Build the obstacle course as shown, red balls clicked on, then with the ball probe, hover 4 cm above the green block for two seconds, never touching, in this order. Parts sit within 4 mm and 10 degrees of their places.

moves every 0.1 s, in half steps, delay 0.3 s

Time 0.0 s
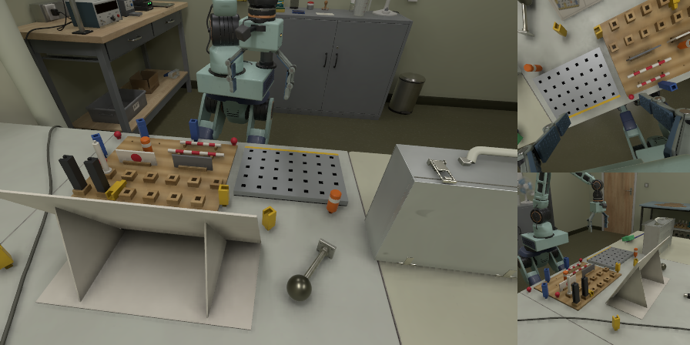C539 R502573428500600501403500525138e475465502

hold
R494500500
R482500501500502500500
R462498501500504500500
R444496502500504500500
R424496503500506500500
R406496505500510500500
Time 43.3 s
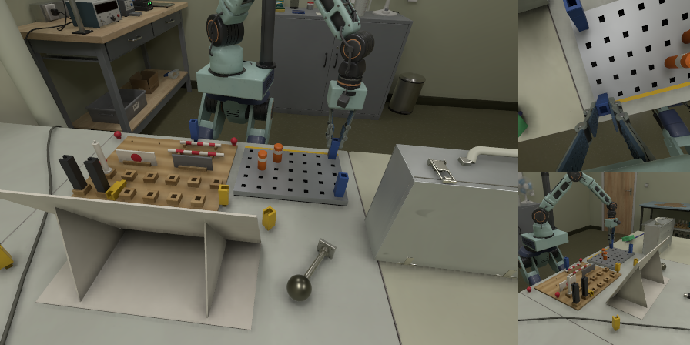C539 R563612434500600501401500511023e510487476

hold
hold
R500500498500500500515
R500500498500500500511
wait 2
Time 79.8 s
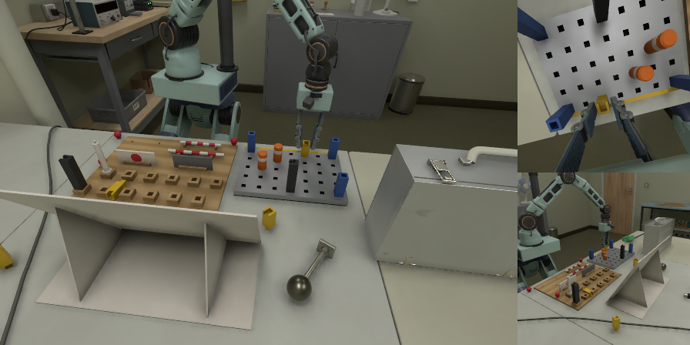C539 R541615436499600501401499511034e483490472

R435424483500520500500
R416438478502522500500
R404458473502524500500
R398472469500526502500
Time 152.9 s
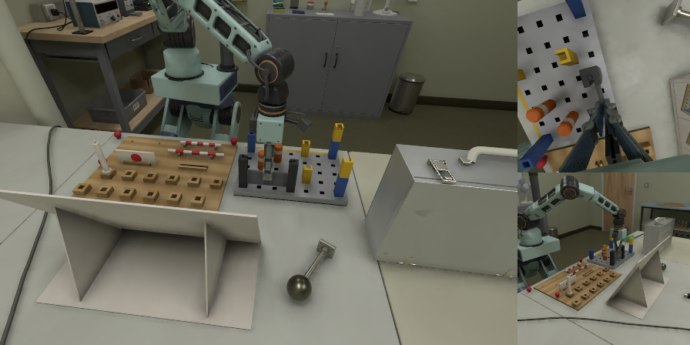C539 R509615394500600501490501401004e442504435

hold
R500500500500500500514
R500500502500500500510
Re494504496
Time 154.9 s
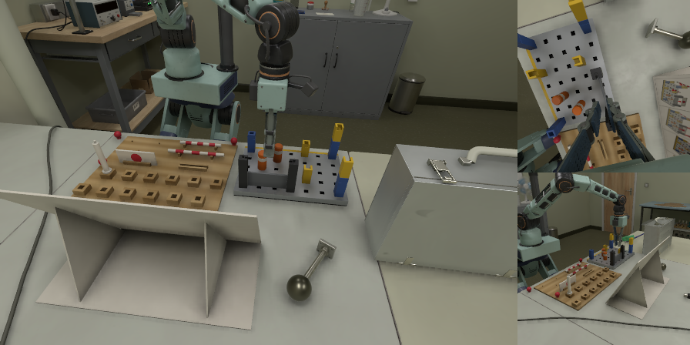C539 R509594394500600501490501401016e440496440

B496502500
B486507500
B472513500
B459519500
B451522500
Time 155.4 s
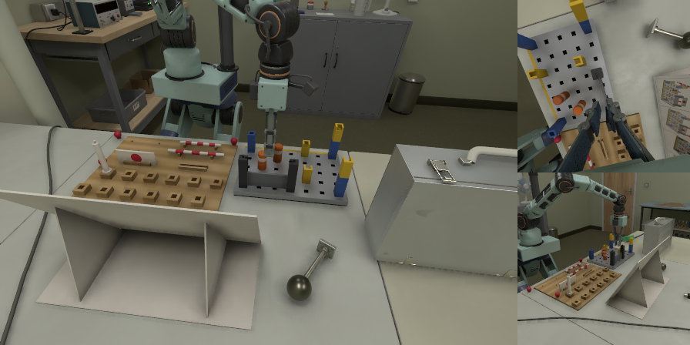C539 R510594395500600501490501401016e440496441

B450523500
B454522500
B462518500
B475512500
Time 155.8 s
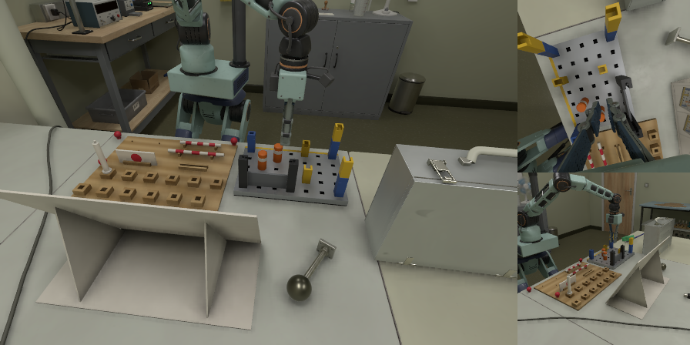C539 R522594411500600501490501401016e451496454

B490504500
hold
hold
hold
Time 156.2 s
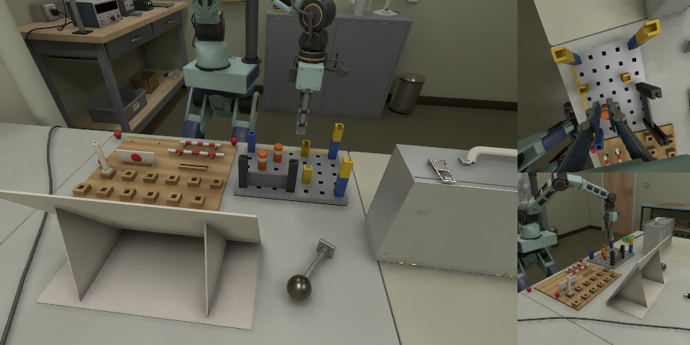C539 R533594423499600501490501401016e463496468

hold
hold
R500488500
R498476500
R490458499500502500500
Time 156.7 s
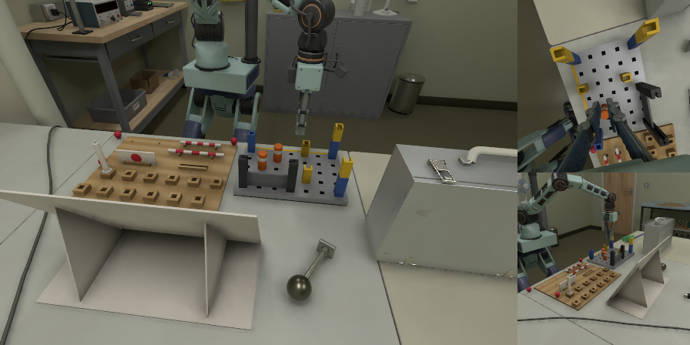C539 R532594422500600501490501401016e463496468

R474450498500506500500
R443452494500512500500
R413466490500516500500
R399478489500522500500
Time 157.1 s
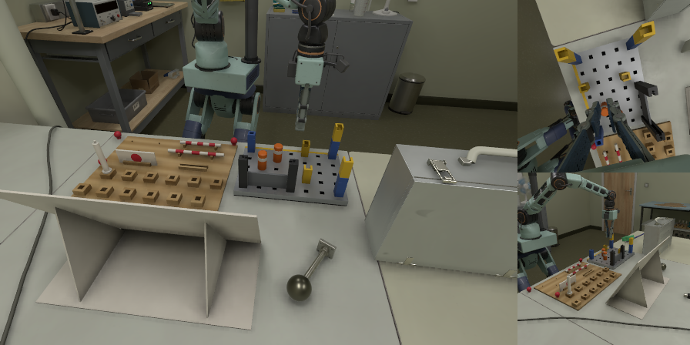C539 R531589422500600501489501401016e462494470

R395486489502524500500
R393492488502526500500e444478528
R393496487500528502500e448482528
R391498488500530502500
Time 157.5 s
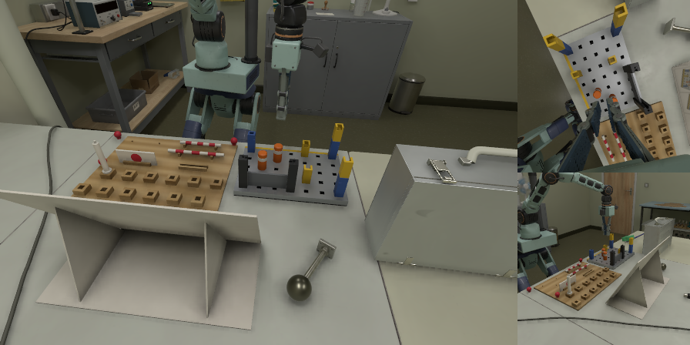C539 R515581421500600500477500403016e452486477

R393498487500530500507
R393500487500532500500
R393500489500532502515
R393500489502534502500
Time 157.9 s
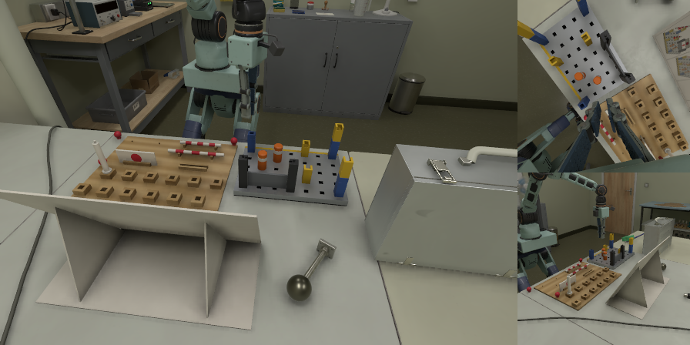C539 R492580418500600500458500409016e440481484

R393500487502534500521
R393500487500534500500
R393500487500534502520
R395500487500534502500e469504510
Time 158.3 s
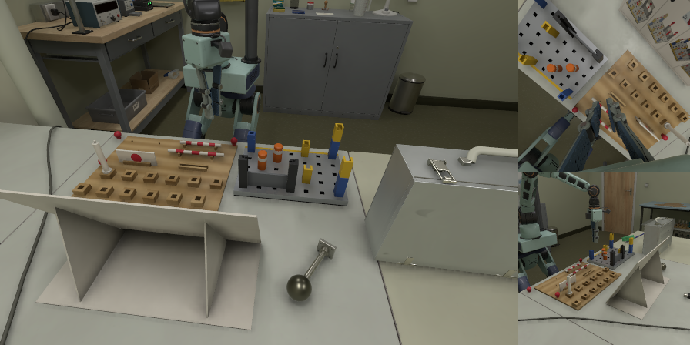C539 R469579415501600501437501422016e433479490

R393502488500534502500e467508508
R393500489500532502500
R393500487500530502500
R395502487498528500500
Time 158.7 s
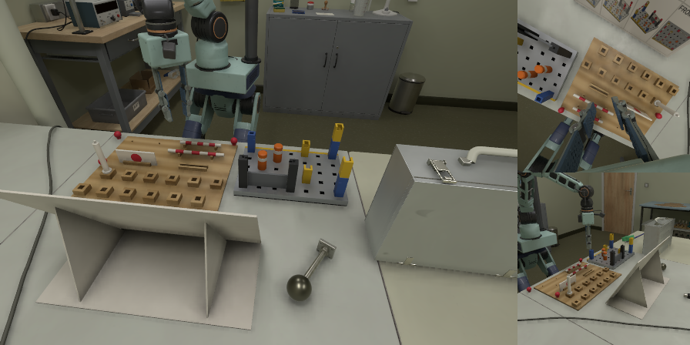C539 R448579413501600501421501439038e426479493

R393506487498528500500
R395508489500526502500
R397514489500524502500
R407520489500520502500
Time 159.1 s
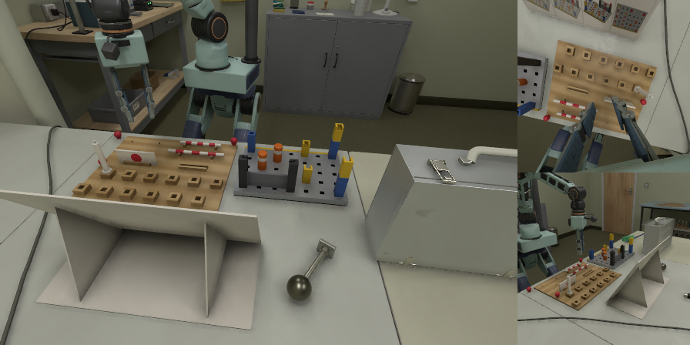C539 R422580410501600500408501462038e420481493

R421524492500516502500
R443530494498512502500e471524492
R462532497498508500500
R480530497
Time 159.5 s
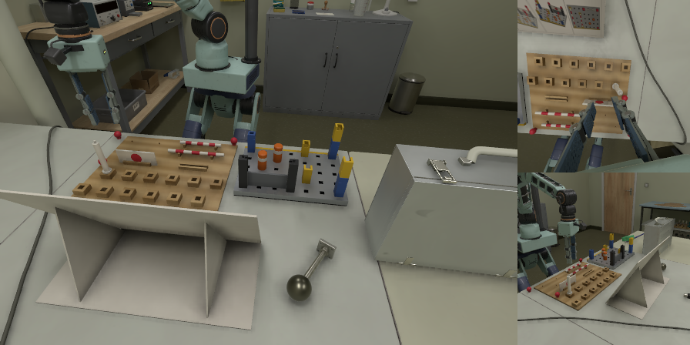C539 R400583407501600501402501479038e413487490

R494524498500502502500
R500514500
R500508500
hold
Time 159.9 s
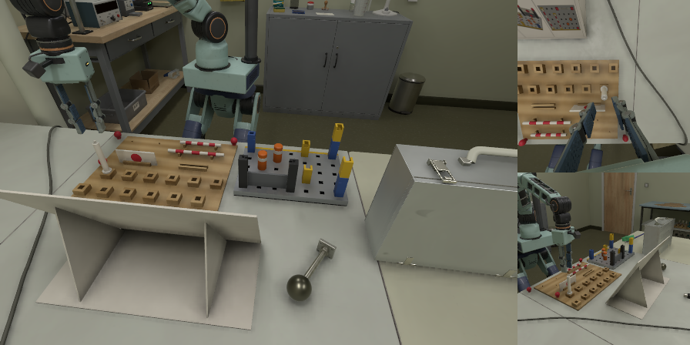C539 R391589407501600500401501485038e408492488

R500502500
hold
hold
R500508498
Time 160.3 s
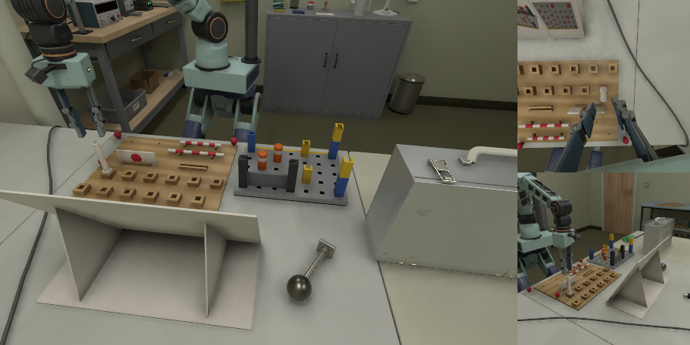C539 R391591406500600500401500486038e408492488

R502514496
R502524496498500498500
R500530496
R498536498
R500538498
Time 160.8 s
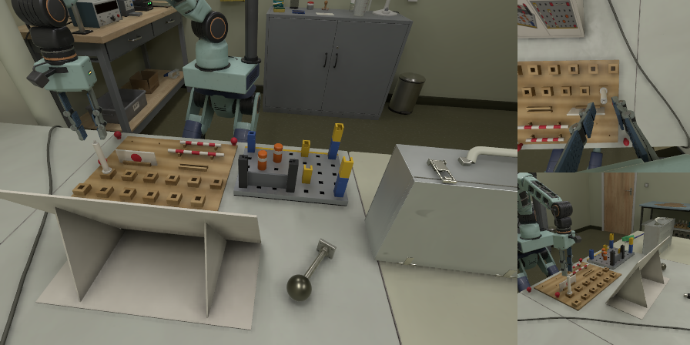C539 R391594406500600500401500485038e407493487

R500534500
R500526500
R502516500
R502512500
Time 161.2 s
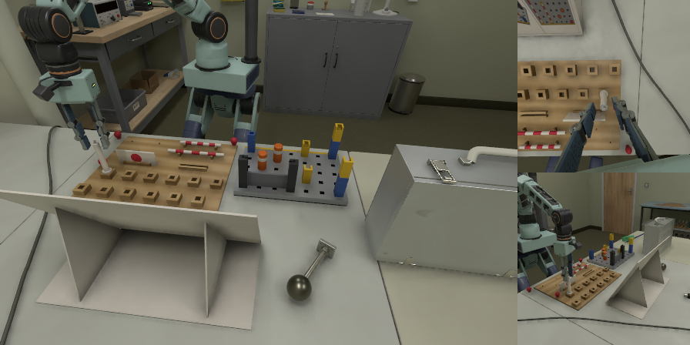C539 R391601406501600500401501485038e406496486

hold
hold
R498500500500500500469
hold
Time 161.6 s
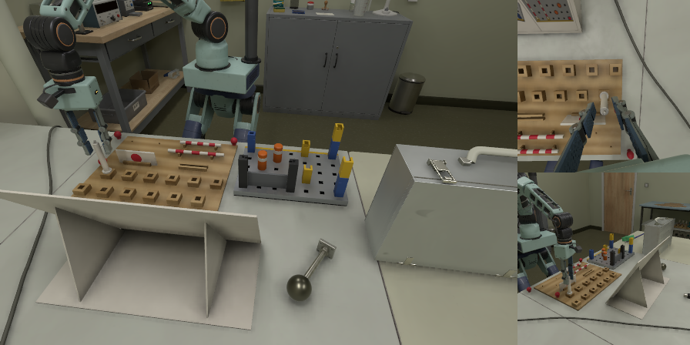C539 R391605405501600499401501485038e405497484

R500500500
hold
hold
hold
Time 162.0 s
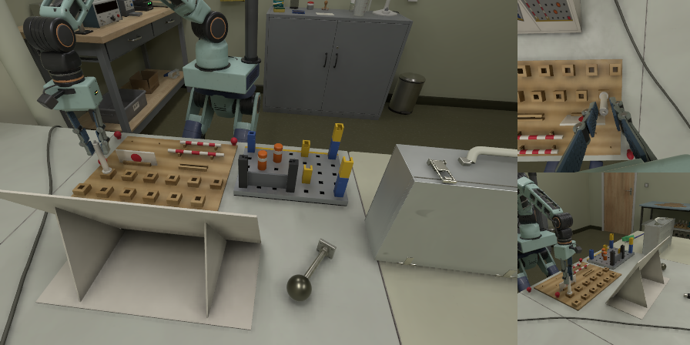C539 R391605406501600500401501485028e405498484

hold
hold
R500488500
R500474500
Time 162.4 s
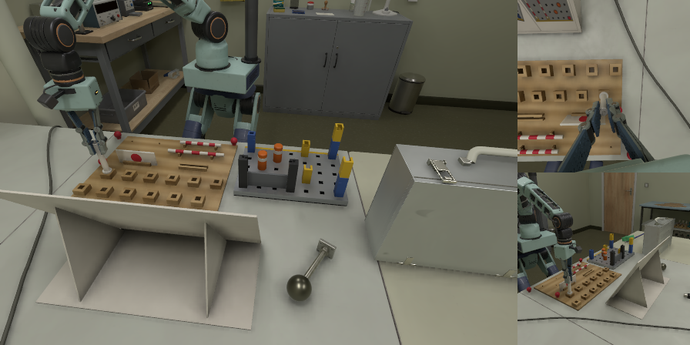C539 R391605405501600499401501485014e405497484

R502454502
R508440503
R527428508500498500500
R551426516502494500500
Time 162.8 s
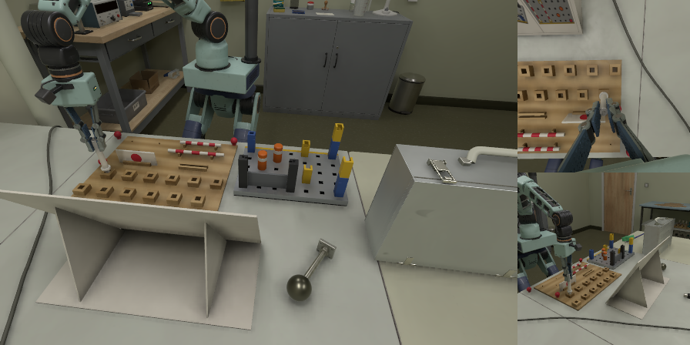C539 R391602405501600499401500485014e406496485

R574436523502494500500
R588452528502494500500e538454533
R596468531500494500500e538458533
R599478533500492500500
